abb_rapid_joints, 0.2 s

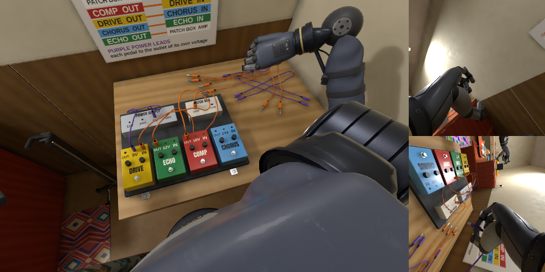R joints -11 41 49 124 93 -91 -87, 394 -409 233, 68 -6 -73, 15 99 6, 0, tips 19 36 106, 19 55 108, 7 45 63, -10 43 56, -22 42 51. L joints -5 42 1 139 -10 -41 49, 522 285 297, 86 0 -51, -51 0 -86, 33, tips 16 -14 110, 15 -80 110, 6 -43 74, -10 -40 66, -21 -39 60. Torso joints 725. Base. Head -35 60. Camera 104 -38 599, 40 -28 -87, -58 -82 0
T_ROB_R: MoveAbsJ [-11.1,40.6,49.2,124.3,93.1,-90.8,-86.7], vmax, fine, tool0;
T_ROB_R: g_MoveTo 0.0;
T_ROB_R: Set_thumb [18.9,36.1,105.8];
T_ROB_R: Set_index [18.7,55.1,107.8];
T_ROB_R: Set_middle [6.5,45.4,62.6];
T_ROB_R: Set_ring [-10.5,43.1,55.8];
T_ROB_R: Set_little [-22.0,41.7,50.6];
T_ROB_L: MoveAbsJ [-4.9,41.7,0.9,138.8,-10.3,-40.7,49.2], vmax, fine, tool0;
T_ROB_L: g_MoveTo 33.1;
T_ROB_L: Set_thumb [15.7,-13.8,109.6];
T_ROB_L: Set_index [15.3,-80.5,110.0];
T_ROB_L: Set_middle [6.4,-43.3,73.8];
T_ROB_L: Set_ring [-9.8,-39.9,65.7];
T_ROB_L: Set_little [-21.5,-38.8,59.6];
Set_torso [725.2];
Set_base [0.0,0.0,0.0];
Set_head [-35.2,60.5];

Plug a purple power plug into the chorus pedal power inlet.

T_ROB_R: MoveAbsJ [-13.7,34.5,49.9,128.0,96.1,-91.4,-96.1], vmax, fine, tool0;
T_ROB_R: g_MoveTo 0.5;
T_ROB_R: Set_thumb [19.9,50.1,97.8];
T_ROB_R: Set_index [21.7,41.1,98.8];
T_ROB_R: Set_middle [6.5,45.0,62.8];
T_ROB_R: Set_ring [-10.7,43.4,55.7];
T_ROB_R: Set_little [-21.4,41.3,50.9];
T_ROB_L: g_MoveTo 33.0;
T_ROB_L: Set_thumb [15.7,-13.8,109.7];
T_ROB_L: Set_index [15.2,-80.6,110.0];
T_ROB_L: Set_middle [6.4,-43.3,74.0];
T_ROB_L: Set_ring [-9.8,-40.0,65.0];
T_ROB_L: Set_little [-21.4,-38.7,59.8];
